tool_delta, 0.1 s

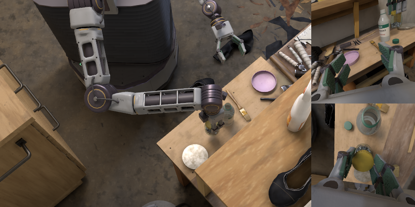R 23 1531 601, 0 100 1, 55 1 -83, 48. L 129 1582 923, 34 21 -92, -94 0 -35, 82. Camera 2081, -12 90 41, 99 13 0

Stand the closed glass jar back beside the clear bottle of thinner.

R497510529499501508487 L500500500
